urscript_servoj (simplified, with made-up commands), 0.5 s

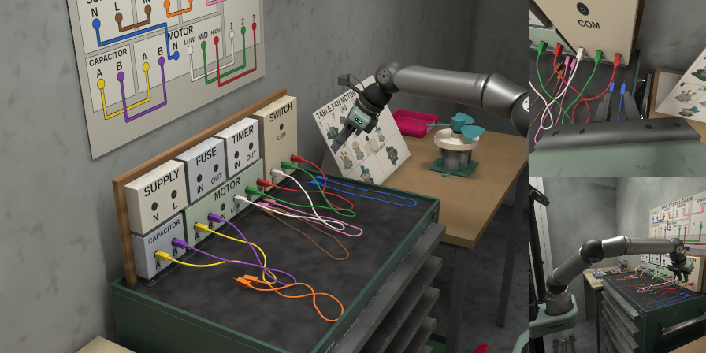R joints 66 55 68 65 -32 57 -31, 678 -328 1079, 55 16 -82, 28 -96 0, 22. Torso joints 497. Camera -7 1069 1732, 49 -76 -43, -85 -53 -3
servoj([1.1486, 0.9650, 1.1799, 1.1281, -0.5663, 0.9886, -0.5392])
rq_move(204)
set_torso([0.497])

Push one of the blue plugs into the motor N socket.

servoj([1.1511, 0.8029, 1.0549, 1.3856, -0.5918, 0.7422, -0.1809])
